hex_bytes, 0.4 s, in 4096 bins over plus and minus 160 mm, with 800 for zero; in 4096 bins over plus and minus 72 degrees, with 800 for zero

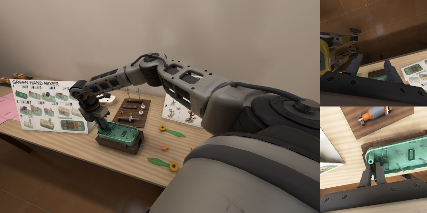R -290 430 337, 0 100 0, 97 0 -26, 13. L -347 204 -20, 0 100 0, -71 0 71, 60. Base. Head -45 42. Camera 549, 0 67 74, 100 0 0

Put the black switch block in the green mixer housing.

800800800800800800BF4800800800800800800751800800800800800
